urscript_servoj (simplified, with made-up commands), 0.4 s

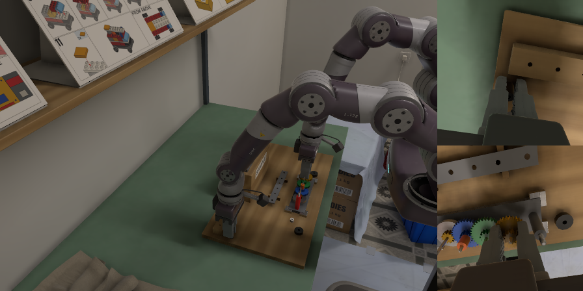R joints -26 27 40 95 0 18 25, 374 -37 78, 0 0 -100, 2 -100 0, 19. L joints 10 57 16 76 0 31 -9, 520 270 40, 0 0 -100, 1 -100 0, 11. Torso joints 751. Base. Camera 253 937 789, 34 -77 -54, -91 -40 -1
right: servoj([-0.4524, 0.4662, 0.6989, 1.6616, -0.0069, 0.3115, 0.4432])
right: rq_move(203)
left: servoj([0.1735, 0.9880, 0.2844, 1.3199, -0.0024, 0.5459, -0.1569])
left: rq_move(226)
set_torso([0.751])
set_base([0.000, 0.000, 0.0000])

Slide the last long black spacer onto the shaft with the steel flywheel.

right: servoj([-0.4149, 0.3707, 0.6843, 1.7317, -0.0050, 0.3527, 0.4039])
right: rq_move(160)
left: servoj([0.1355, 0.8951, 0.3115, 1.4112, -0.0038, 0.5203, -0.1178])
left: rq_move(254)
